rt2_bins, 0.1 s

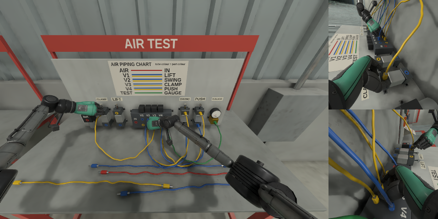R 659 61 910, 74 -2 -67, -3 100 -6, 14, tips 15 26 125, 15 66 125, 6 44 76, -9 40 67, -21 39 59. L 660 396 1007, 72 0 -70, 0 100 0, 13, tips 15 -27 125, 15 -66 126, 6 -44 74, -10 -39 65, -22 -39 59. Base. Head 0 30. Camera 117 0 1394, 84 0 -55, 0 -100 0

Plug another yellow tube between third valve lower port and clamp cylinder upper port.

0 120 129 139 131 127 124 211 128 128 128 128 128 128 128 128 128 128 128 128 128 128 128 124 128 135 128 128 128 222 128 128 128 128 128 128 128 128 128 128 128 128 128 128 128 128 128 128 128 128
